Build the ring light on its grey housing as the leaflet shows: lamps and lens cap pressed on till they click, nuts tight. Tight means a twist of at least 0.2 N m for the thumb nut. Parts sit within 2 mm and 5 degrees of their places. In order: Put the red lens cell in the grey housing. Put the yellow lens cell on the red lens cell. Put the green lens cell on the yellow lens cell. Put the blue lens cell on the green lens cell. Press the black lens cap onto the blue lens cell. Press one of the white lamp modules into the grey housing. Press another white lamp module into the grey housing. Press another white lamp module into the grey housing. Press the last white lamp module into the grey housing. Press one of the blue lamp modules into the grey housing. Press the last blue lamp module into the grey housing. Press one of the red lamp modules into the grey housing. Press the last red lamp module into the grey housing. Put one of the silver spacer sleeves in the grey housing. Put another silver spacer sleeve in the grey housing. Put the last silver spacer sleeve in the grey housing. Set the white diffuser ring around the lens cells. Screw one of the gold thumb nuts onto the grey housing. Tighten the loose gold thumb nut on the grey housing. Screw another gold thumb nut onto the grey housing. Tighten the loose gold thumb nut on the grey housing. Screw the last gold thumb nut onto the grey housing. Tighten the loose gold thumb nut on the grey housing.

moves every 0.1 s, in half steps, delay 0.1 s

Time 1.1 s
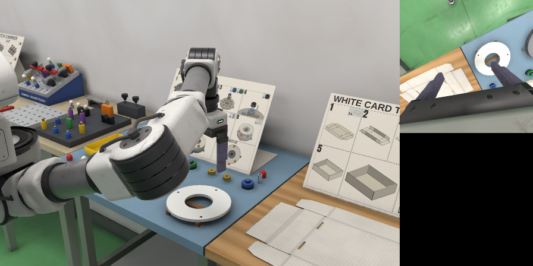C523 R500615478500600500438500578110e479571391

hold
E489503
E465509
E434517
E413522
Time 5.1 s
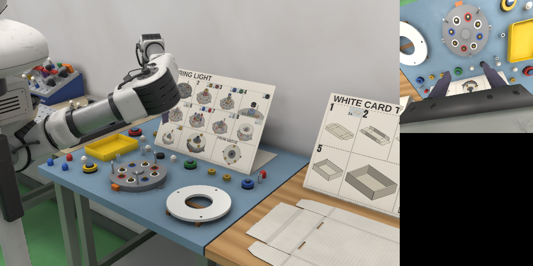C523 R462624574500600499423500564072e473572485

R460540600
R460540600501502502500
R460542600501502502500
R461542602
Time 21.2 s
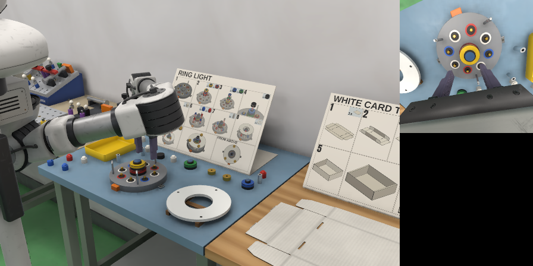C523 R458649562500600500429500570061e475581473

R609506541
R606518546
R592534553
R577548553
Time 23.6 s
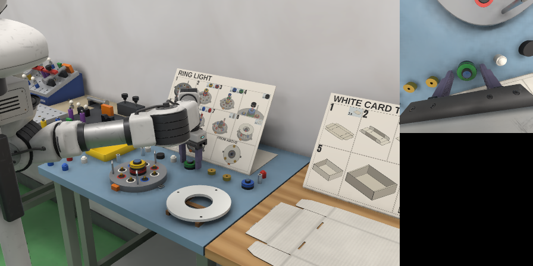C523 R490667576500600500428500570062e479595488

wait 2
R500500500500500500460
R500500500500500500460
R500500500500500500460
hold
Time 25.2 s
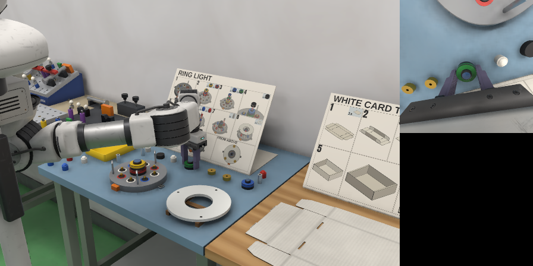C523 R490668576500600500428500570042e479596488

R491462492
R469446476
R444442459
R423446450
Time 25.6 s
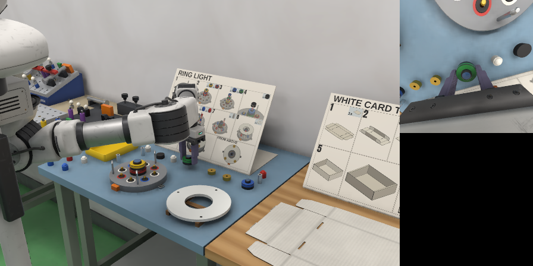C523 R487661574500600500429500570042e478592485

R410456450
R403464457
R398466464
R396474468
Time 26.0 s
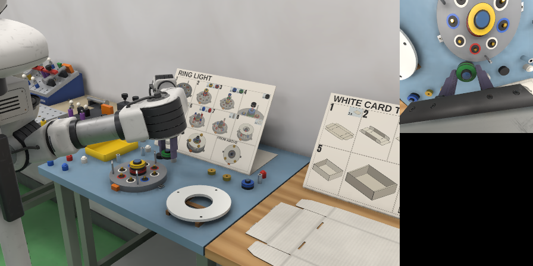C523 R470652565501600500429500570042e476584475

R403484470
R426500479
R454514489
R478516495
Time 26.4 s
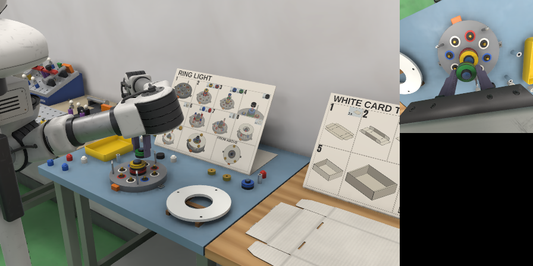C523 R451648559500600500429500570042e475580473

hold
hold
hold
R501504502
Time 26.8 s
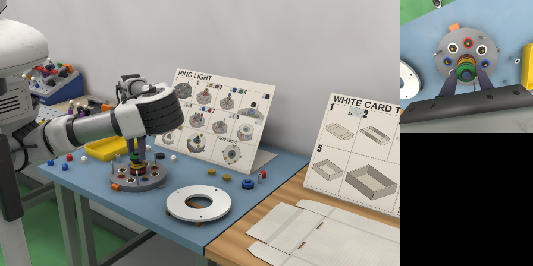C523 R448650559500600500429500570042e475581473

R501510502
R500514500
R500514500
R498512501
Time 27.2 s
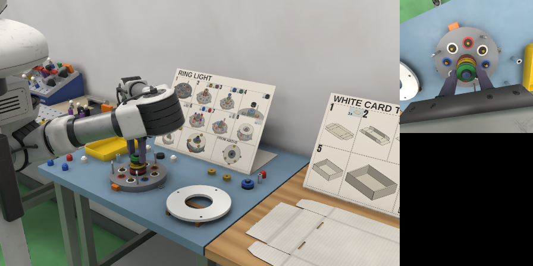C523 R448652559500600500429500570042e476582474

R498510501
R500506500
hold
hold
R500502500500500500510
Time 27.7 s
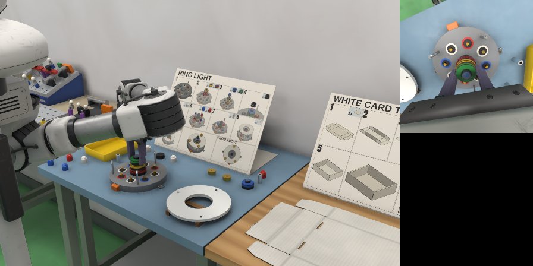C523 R448654559500600500428500570042e476582474

hold
hold
hold
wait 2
R502482499
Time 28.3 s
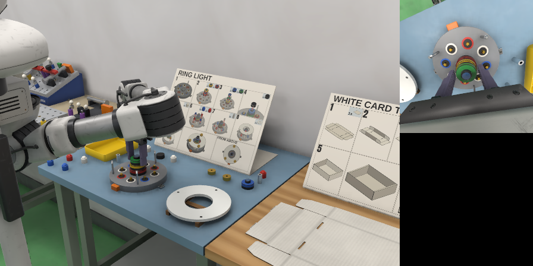C523 R448654559500600500428500570052e476583474

R506462498500500500504
R526446494500504500500
R552444490500508500500
R579466485500514500500
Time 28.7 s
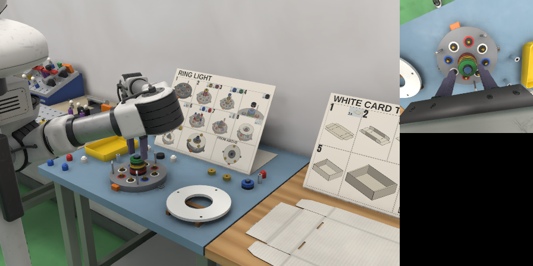C523 R450647558500600500429500571052e475580472

R598494482500518500500
R607514480500520500500
R607518480499518498500
R607518480499518498500
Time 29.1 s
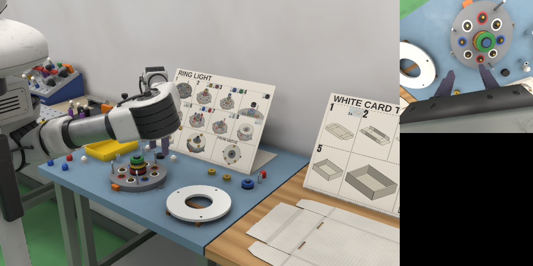C523 R469644555499600500438499578056e474581464

R607518480500520500500
R608520479500520500500
R608520479500518500500
R607518480499518498500
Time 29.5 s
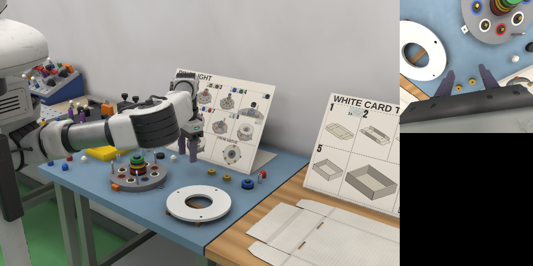C523 R491648550499600500449500586056e474585462

R605518481500518497500
R607520480500518497500
R607522480500520500500
R603526482500518500500
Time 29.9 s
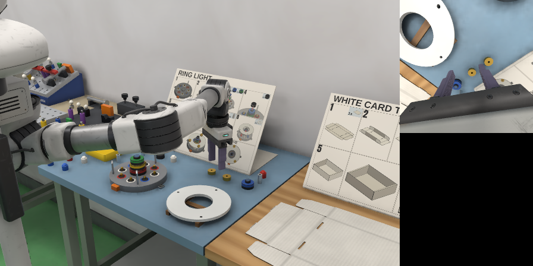C523 R513652545500600500461500592056e475589464

R592530484502516499500
R565534489502512499500
R537532494
R516522500499502498500
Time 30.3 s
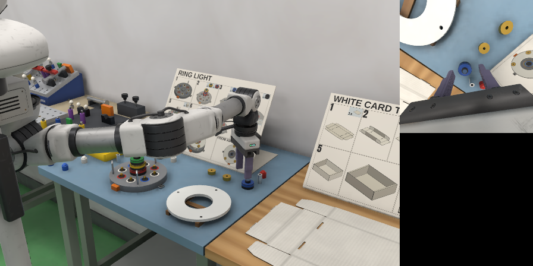C523 R532658541499600500472499596056e477594470

R506508500
hold
hold
hold
R500512500
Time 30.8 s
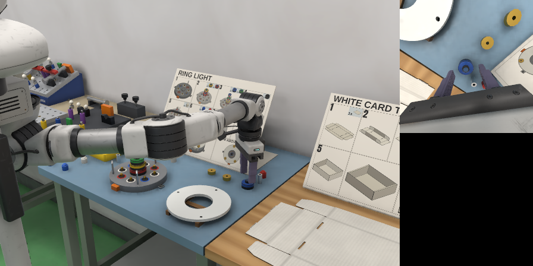C523 R534661541500600500473500596056e478595471

R502522499
R502530499
R502528499
R500520500
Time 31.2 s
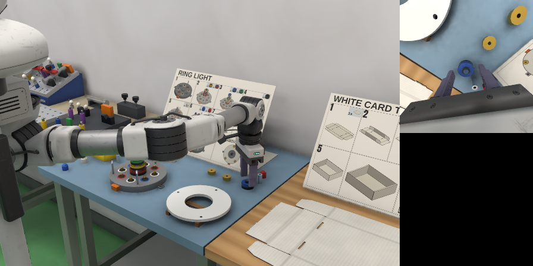C523 R534664541500600500473500596056e478597471

R500510500
R500504500
hold
hold
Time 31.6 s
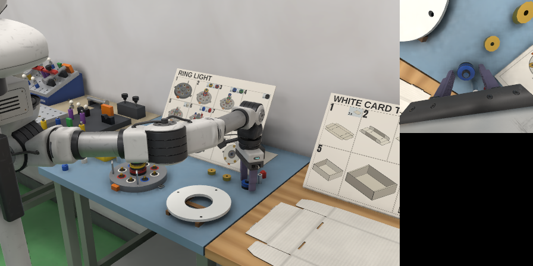C523 R534667541500600500473500596056e478599471

R500500500500500500460
R500500500500500500460
R500500500500500500460
hold
R500500500500500500460
R500500500500500500461
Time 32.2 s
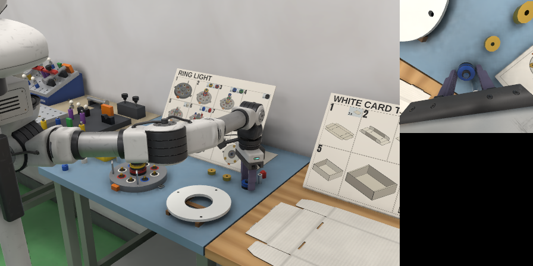C523 R534667541500600500473500596039e478599471

hold
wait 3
R496484501
R486468502
R460456508
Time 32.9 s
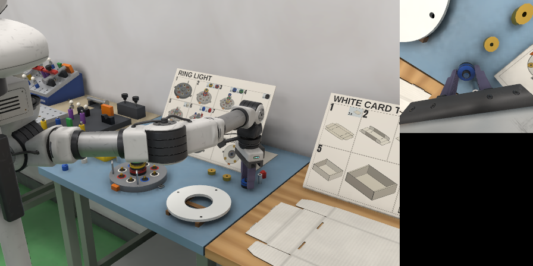C523 R534665541500600500473500596038e478598471

R429458513
R409462517500500500500
R402470518
R398474519e489466478
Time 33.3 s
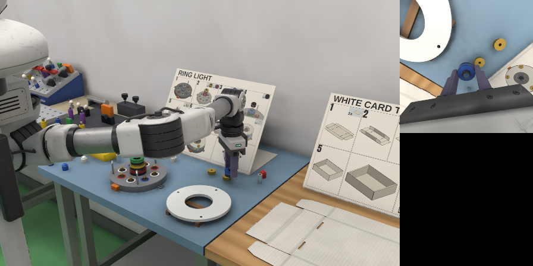C523 R519657544500600500473500596038e476592466

R396476520
R396476520
R396476520
R396476520500500500500
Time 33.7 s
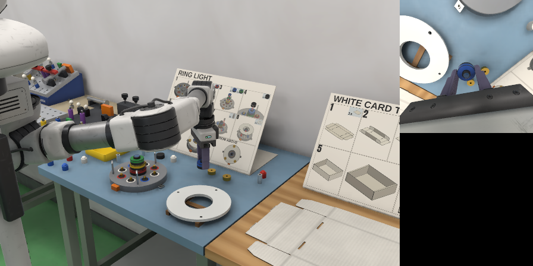C523 R498652548500600500473500596038e474586462

R398476522
R398476522
R399476521
R398476519
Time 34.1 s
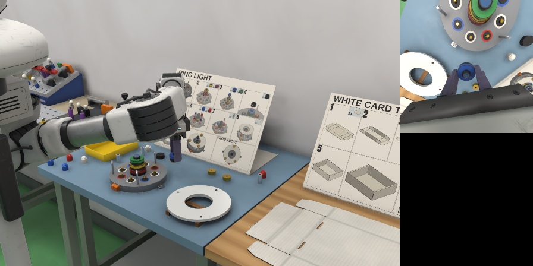C523 R476647553501600500473500596038e473580463

R398478519
R401484519
R408492518
R434506515
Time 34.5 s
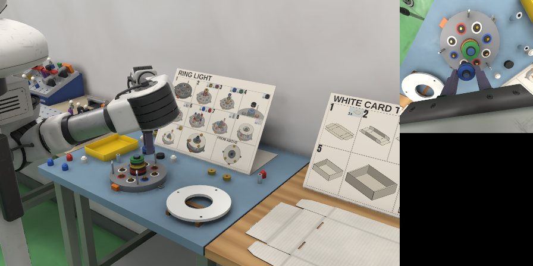C523 R456643557500600500473500596038e473576468

R461516510
R483514504
hold
hold
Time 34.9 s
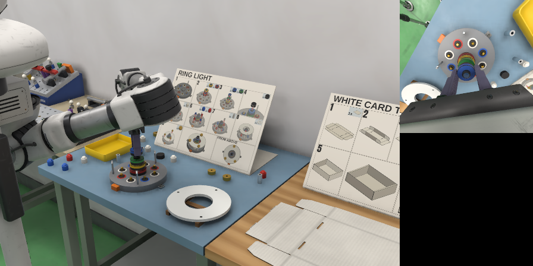C523 R448646559500600500473500596038e473575473

hold
R502506499
R503512500
R503514500
R500512500
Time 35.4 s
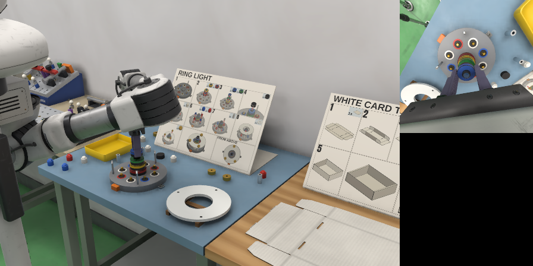C523 R448647559500600500473500596038e474576473

R498512501
R500512500
hold
hold
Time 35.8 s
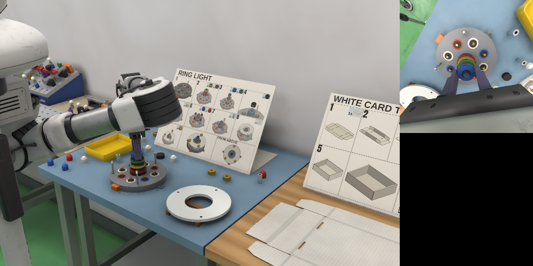C523 R448649559500600500473500596038e474577473

R500504500500500500510
R500504500500500500509
hold
hold
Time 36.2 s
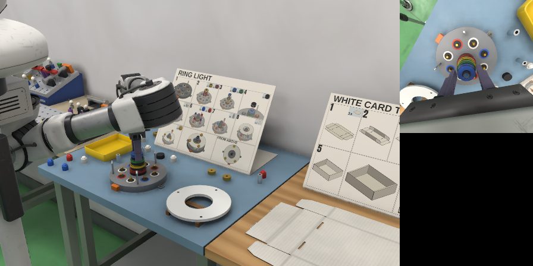C523 R448650559500600500473500596048e474577473

hold
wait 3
R500480500
R501460504
R513452531e501498526
